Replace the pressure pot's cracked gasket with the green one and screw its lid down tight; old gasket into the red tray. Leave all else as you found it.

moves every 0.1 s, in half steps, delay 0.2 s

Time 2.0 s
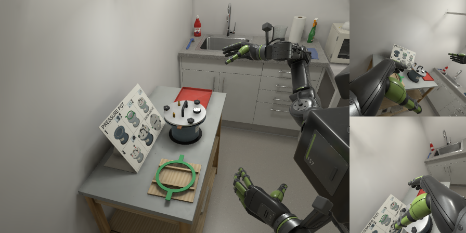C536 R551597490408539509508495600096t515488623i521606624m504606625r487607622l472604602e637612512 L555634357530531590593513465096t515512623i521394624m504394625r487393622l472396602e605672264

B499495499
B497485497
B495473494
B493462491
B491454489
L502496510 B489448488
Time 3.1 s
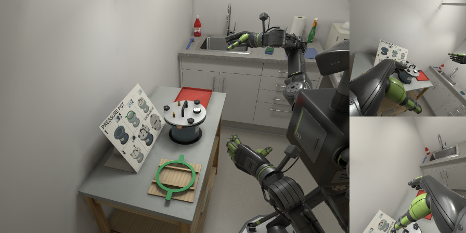C536 R560597531409539514513495599096t515488623i521606624m504606625r487607622l472604602e648611547 L557633397535531588590513459096t515512623i521394624m504394625r487393622l472396602e602671301

B495475494
B498487497
B499494498
B499489497
B498477495
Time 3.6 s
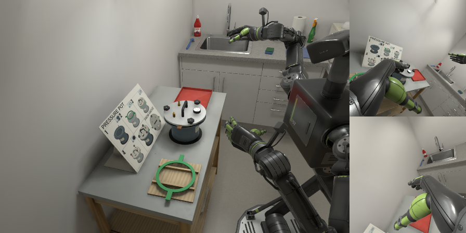C536 R566597550409539516516495599096t515488623i521606624m504606625r487607622l472604602e654611563 L559633417538531587589513457096t515512623i521394624m504394625r487393622l472396602e602672319

B496465493
B495455491
B494449489
B494446488
B494446488
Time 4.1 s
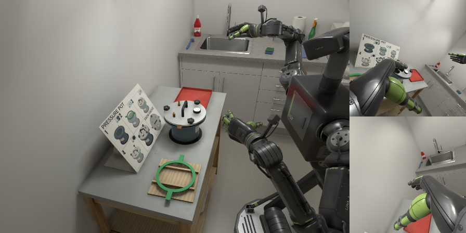C536 R570596569410539519519495598096t515488623i521606624m504606625r487607622l472604602e659613584 L560633435540531586588513455096t515512623i521394624m504394625r487393622l472396602e598671341

B494448488
B495455490
B496462492
B497471494
B498482496
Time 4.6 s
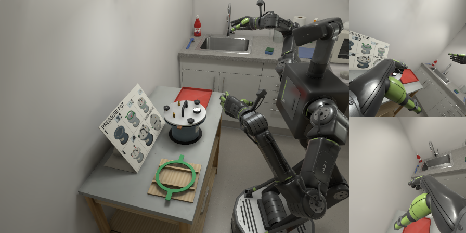C536 R578597598411539522522495597096t515488623i521606624m504606625r487607622l472604602e667611605 L562633465543531585586513451096t515512623i521394624m504394625r487393622l472396602e598671365

hold
hold
hold
hold
hold
